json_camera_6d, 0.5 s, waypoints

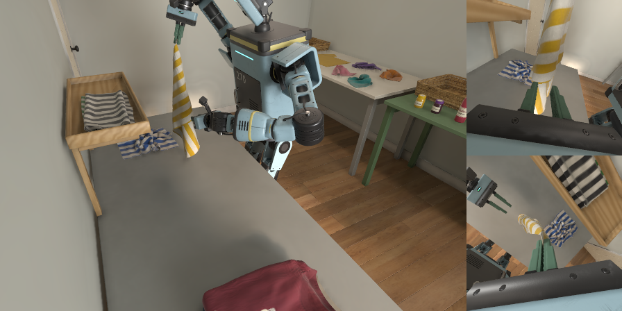R -228 -467 1132, -28 86 43, -96 -27 -7, 2. L -154 -160 1180, -54 -19 82, 82 -33 47, 25. Base. Camera 1611, 0 -83 -56
{"right": {"position": [-0.228, -0.467, 1.132], "rotation": [-0.055, 0.431, -0.901, -0.959, -0.275, -0.073], "gripper": 0.002}, "left": {"position": [-0.154, -0.160, 1.180], "rotation": [-0.180, -0.927, -0.330, 0.820, -0.327, 0.469], "gripper": 0.025}, "base": [0.000, 0.000, 0.000]}

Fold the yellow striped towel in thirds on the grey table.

{"right": {"position": [-0.231, -0.465, 1.130], "rotation": [-0.410, 0.293, -0.864, -0.869, -0.414, 0.272], "gripper": 0.000}, "left": {"position": [-0.150, -0.161, 1.182], "rotation": [-0.192, -0.921, -0.338, 0.791, -0.349, 0.502], "gripper": 0.025}, "base": [0.000, 0.000, 0.000]}
